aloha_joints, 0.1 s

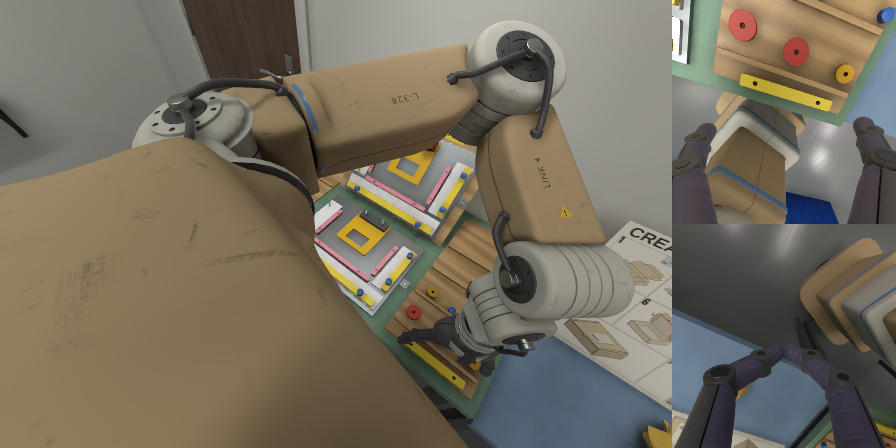R joints 102 49 -115 130 -73 -5 30, 289 -301 147, 0 0 -100, -76 65 0, 0, tips 0 -8 145, 0 6 146. L joints 96 1 -115 115 -65 -5 -23, 267 85 109, 0 0 -100, 71 -70 0, 126, tips 0 75 146, 0 -74 147. Torso joints 590. Base. Head 66 52. Camera 48 67 632, 25 56 -79, 91 -41 0
[1.679, 0.019, -2.003, 2.001, -1.135, -0.088, -0.410, 1.00, 0.000, 0.075, 0.146, 0.000, -0.074, 0.147, 1.782, 0.851, -2.005, 2.275, -1.269, -0.081, 0.525, 0.00, 0.000, -0.008, 0.145, 0.000, 0.006, 0.146, 0.590, 0.000, 0.000, 0.000, 1.151, 0.908]

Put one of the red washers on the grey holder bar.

[1.668, 0.027, -2.016, 1.983, -1.126, -0.095, -0.436, 0.97, 0.000, 0.067, 0.146, 0.000, -0.066, 0.147, 1.782, 0.851, -2.005, 2.274, -1.269, -0.081, 0.525, 0.00, 0.000, -0.005, 0.145, 0.000, 0.002, 0.145, 0.590, 0.000, 0.000, 0.000, 1.151, 0.908]
